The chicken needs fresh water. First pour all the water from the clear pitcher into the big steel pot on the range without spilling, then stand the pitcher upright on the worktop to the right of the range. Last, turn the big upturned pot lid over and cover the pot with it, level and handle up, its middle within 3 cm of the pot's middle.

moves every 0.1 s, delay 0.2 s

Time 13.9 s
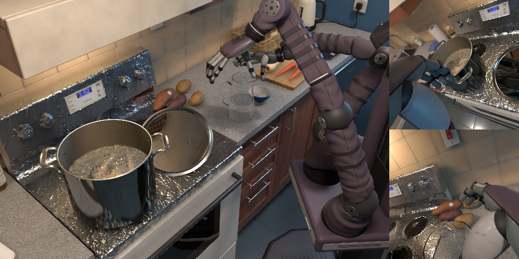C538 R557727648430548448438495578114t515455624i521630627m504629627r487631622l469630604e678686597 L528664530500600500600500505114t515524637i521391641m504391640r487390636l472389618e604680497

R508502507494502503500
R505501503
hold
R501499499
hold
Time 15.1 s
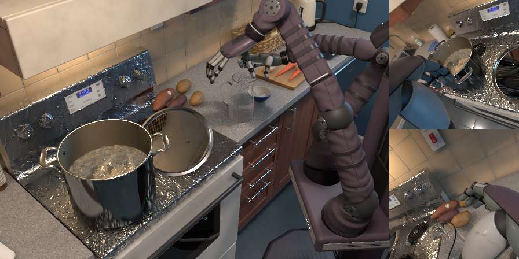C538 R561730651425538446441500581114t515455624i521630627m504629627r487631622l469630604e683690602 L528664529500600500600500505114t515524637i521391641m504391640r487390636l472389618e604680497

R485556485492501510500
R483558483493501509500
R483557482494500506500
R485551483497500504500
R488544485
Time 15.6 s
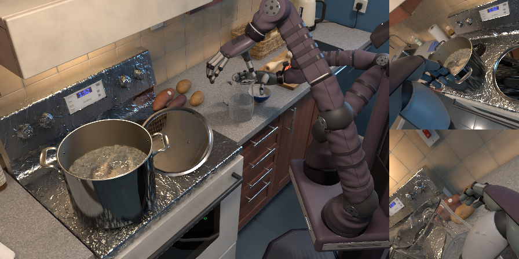C538 R555751646420521444442500582114t515455624i521630627m504629627r487631622l469630604e693714627 L528664530500600500600500505114t515524637i521391641m504391640r487390636l472389618e604680497

R492534488
R495525491
R498516494
R499509496
R500504498
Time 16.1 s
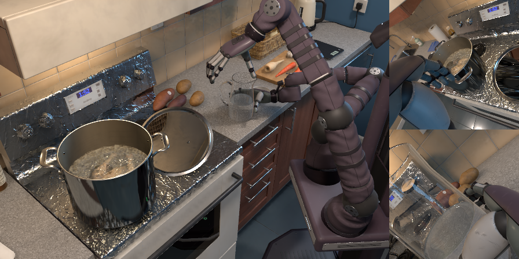C538 R551767641420518443442500581114t515455624i521630627m504629627r487631622l469630604e695733639 L528664529500600500600500505114t515524637i521391641m504391640r487390636l472389618e604680497

hold
hold
hold
Rt483508504i501494506m500494507r499495507l499491508
Rt484517510i501485507m500489506r499485507l502491508
Rt489522511i502482506m499486505r498482506l502487509
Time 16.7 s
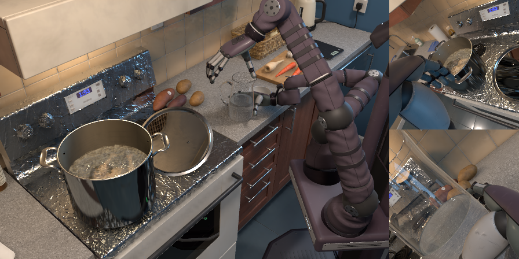C538 R550769641420518443442500581114t511457625i521628629m504628629r487630624l469628606e695735639 L528664530500600500600500505114t515524637i521391641m504391641r487390636l472389618e604680497

Rt500519509i501481505m500484504r499482505l501489507
Rt503517506i500483504m500486504r500484504l500489506
Rt499513504i500482503m500487504r501482502l500489505
Ri499481503m500485503r500482502l501491504
Ri499481502m500483502r500482502l501490504
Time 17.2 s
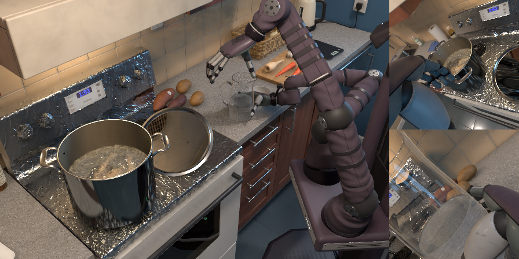C538 R550769641419518444443499582114t501477636i523610636m504611636r486610632l471608619e695735640 L528664530500600500600500505114t515524637i521391641m504391640r487390636l472389618e604680497

Ri498481502m500482500r500482501l501488504
Rm499481500r500482501
Rl501491503
hold
hold
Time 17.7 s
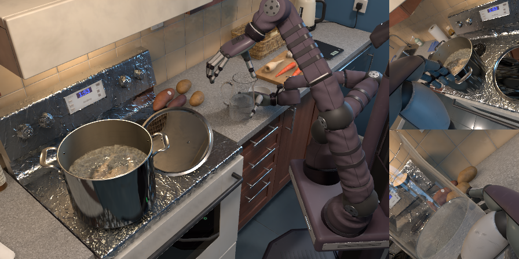C538 R550769641419518444443498582114t499474634i523607637m503606638r485606633l471603621e696737640 L528664530500600500600500505114t515524637i521391641m504391640r487390636l472389618e604680496

R501495497
R501491497
R500484497
R500477497
R500467498
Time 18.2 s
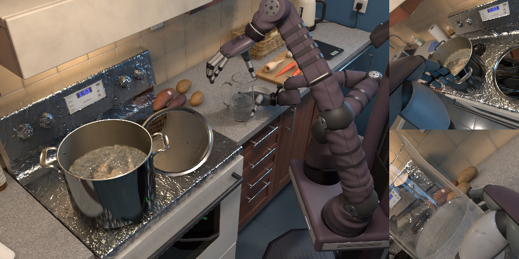C538 R550769641419518444442499582114t499471633i521606637m501605638r484604633l470602622e696734639 L528664530500600500600500505114t515524637i521391641m504391640r487390636l472389618e604680496

R500459499
R498451498500499500500
R494447495501498501500
R488444492502496502500
R483442490503495502500
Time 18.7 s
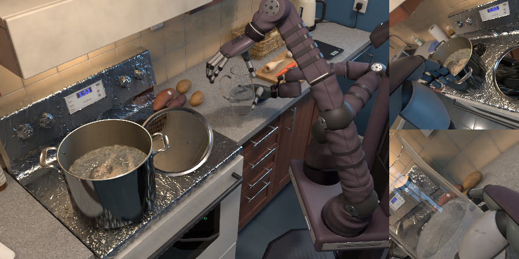C538 R549752640420519442441500581114t500471632i521606638m501605638r483604633l470601622e692716631 L528664530500600500600500505114t515524637i521391641m504391640r487390636l472389618e604680497

R479441487503493503500
R475441484503492503500
R470442482504491504500
R467442481505491504500
R465443479505490504500
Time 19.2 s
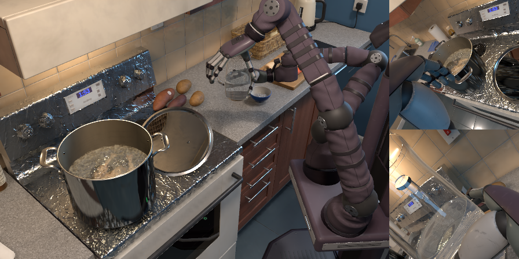C538 R541731636425519436435496576114t500470632i521606638m501605638r483604633l470601622e682700625 L528664530500600500600500505114t515524637i521391641m504391640r487390636l472389618e604680497

R464443478505490504500
R463447477505492504500
R461451475505495504500
R460458473505499503500
R459464470505503503500
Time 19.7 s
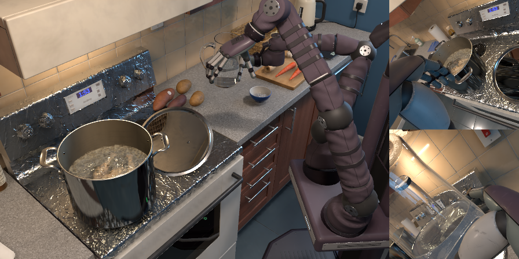C538 R525710627434520428425488565114t500470632i521606638m501605638r483604633l470601622e666690624 L528664530500600500600500505114t515524637i521391641m504391640r487390636l472389618e604680496

R457472467504508503500
R455480464504511504500
R453488461504516503500
R452494459504519503500e458490497
R451498457504522503500e451490493
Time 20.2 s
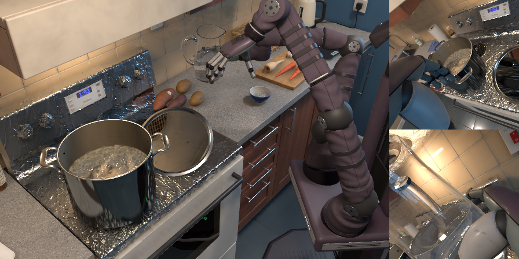C538 R503698612427523436432480570114t500470632i521605638m501604638r483604633l470601622e651683621 L528664530500600500600500505114t515524637i521391641m504391640r487390636l472389618e604680496

R451500457504523503500
R451501456504523503500
R450500455504523503500
R450501455504523503500
R449500456504523503500
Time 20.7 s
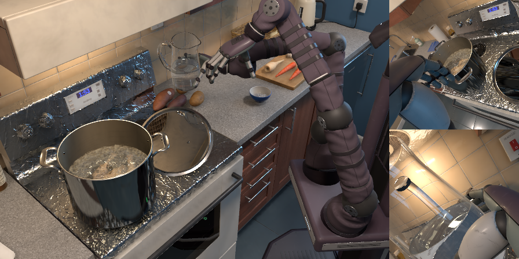C538 R480700595410523463458474587114t500470632i521605638m501604638r483603633l470601622e627678613 L528664530500600500600500505114t515524637i521391641m504391640r487390636l472389618e604680497

R449500456505523503500
R450500457505523503500
R454500459506521503500
R459499464508519503500
R466497469511516502500
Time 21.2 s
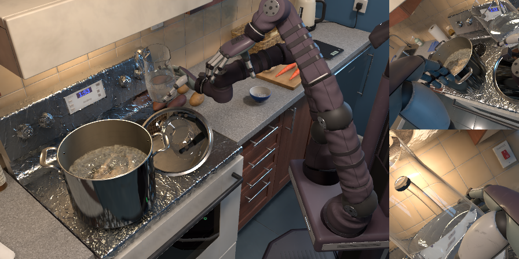C538 R456702579402521496489468594114t500470632i521605638m501604639r483603633l470601622e595681589 L528664529500600500600500505114t515524637i521391641m504391640r487390636l472389618e604680497

R472496474513513502500
R479495480515509501500
R485495486516507500500
R492493491516504499500
R497493495515502499500
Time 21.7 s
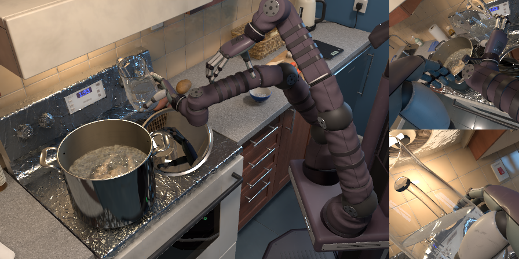C538 R444703569403519516505453588114t500470632i521605638m501604639r483603633l470601622e578692571 L528664529500600500600500505114t515524637i521391641m504391640r487390636l472389618e604680497

R501494497514501499500
R502495498512500499500
R502496499509500499500
R501495500506500499500
R502495500
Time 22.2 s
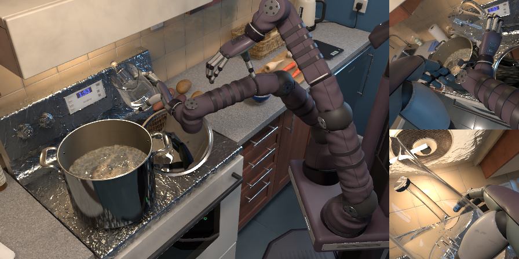C538 R442703568404518523506435575114t500470632i521605638m501604639r483603633l471601622e577694568 L528664529500600500600500505114t515524637i521391641m504391640r487390636l472389618e604680497

hold
hold
R502495500501500500500
R502495499503500500500
R502495499506500499500
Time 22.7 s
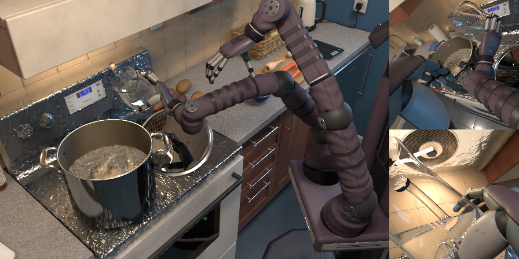C538 R442703568404517524506432574114t500470632i521605638m501604639r483603633l471601622e577694568 L528664529500600500600500505114t515524637i521391641m504391640r487390636l472389618e604680497

R502495498509500498500
R502494498513500498500
R502493497516500498500
R502493496518500497500
R502492497519500497500
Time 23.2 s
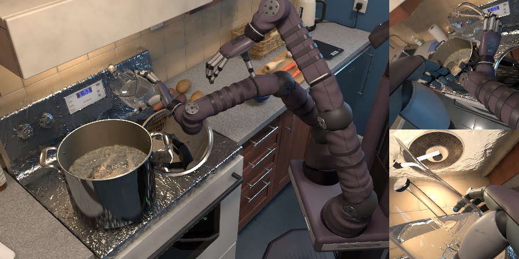C538 R442702568405517526504424565114t500469632i521605638m501604639r483603633l471601622e577694567 L528664529500600500600500505114t515524637i521391641m504391640r487390636l472389618e604680497

R502492498518500497500
R502491498516500498500
R503491498513500498500e503499495
R503491498511500498500
R502492499509500498500
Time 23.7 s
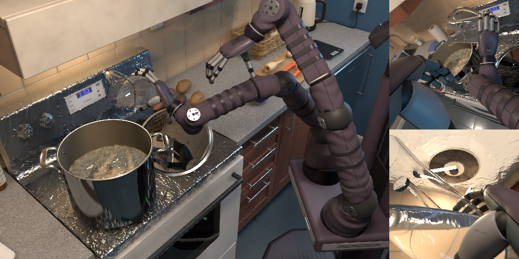C538 R442700567406513530500408540114t501469632i522604638m502603639r484603633l471600622e579693565 L528664529500600500600500505114t515524637i521391641m504391640r487390636l472389618e604680497

R502492500507500499500
R502491500507500499500
R502491501506500499500
R502491500506500499500
R503491500506500499500
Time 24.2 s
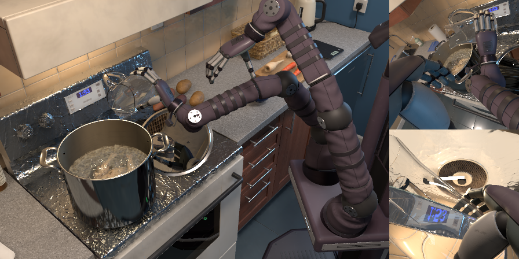C538 R442698567406512532497404527114t501469632i522604638m502603639r484603633l471600622e580692565 L528664529500600500600500505114t515524637i521391641m504391641r487390636l472389618e604680497

R503491499506500499500
R503491499506500500500
R502490500505500500500
R502491500505500499500
R502490499505500499500
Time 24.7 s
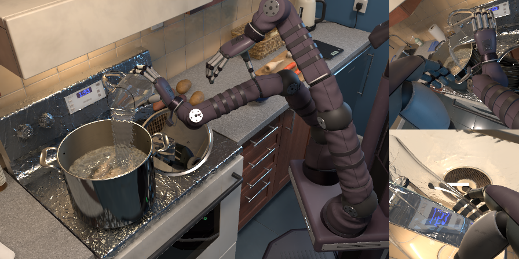C538 R442696567406510533495402517114t501469632i522604638m502603639r484603633l471600622e581691565 L528664529500600500600500505114t515524637i521391641m504391640r487390636l472389618e604680497

R502490498505500499500
R502490497505500499500
R502490498505500499500
R502490498505500499500
R502490498505500499500
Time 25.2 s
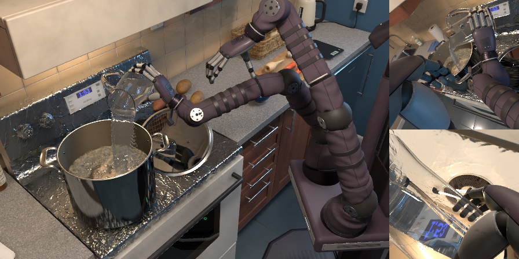C538 R442693566406509534493401508114t502469632i522604638m502603639r484603633l471600622e582691565 L528664529500600500600500505114t515524637i521391641m504391640r487390636l472389618e604680497

R501490497505500499500
R501490497505500500500
R501489497506500500500
R502490497506499500500
R502490497505500499500
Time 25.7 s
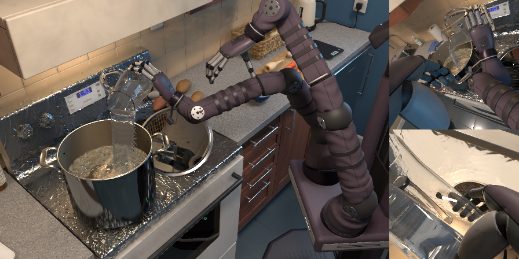C538 R442690565407507535492400499114t502469632i522604638m502603639r484603633l471600622e583690565 L528664529500600500600500505114t515524637i521391641m504391640r487390636l472389618e604680497

R502490498505500499500
R501490498505500499500
R501490497505500499500
R501490496506500499500
R502489496506500499500
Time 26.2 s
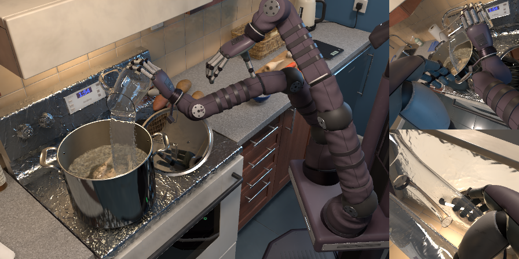C538 R441687564407506535490401489114t503469632i522605638m502603639r484603633l471600622e584689565 L528664529500600500600500505114t515524637i521391641m504391641r487390636l472389618e604680497

R501488495507500499500
R501488495508500499500
R501487493509500499500
R501487493509500499500
R501486492509500499500
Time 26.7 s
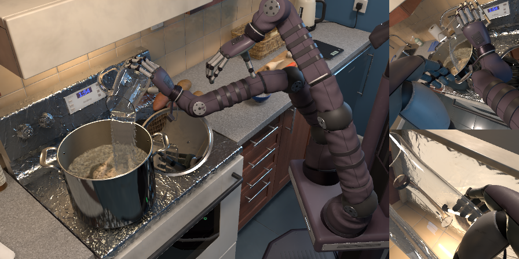C538 R441684562407503536488403478114t503469632i522605638m502603639r484603633l471600622e585688565 L528664529500600500600500505114t515524637i521391641m504391640r487390636l472389618e604680497

R500486492510500498500
R500487492509500498500
R501487493508500499500
R501489494507499499500
R501490495506499500500
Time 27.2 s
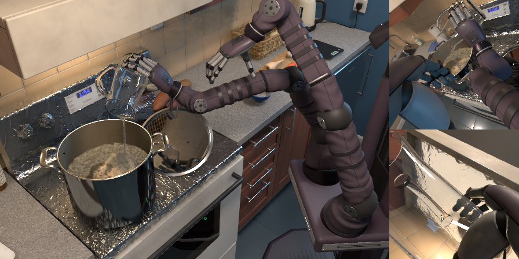C538 R440678559407501536485409462114t504469633i522605638m502603639r484602633l471600622e586688565 L528664529500600500600500505114t515524637i521391641m504391640r487390636l472389618e604680497

R501492496
R502494498502500500500
hold
hold
hold
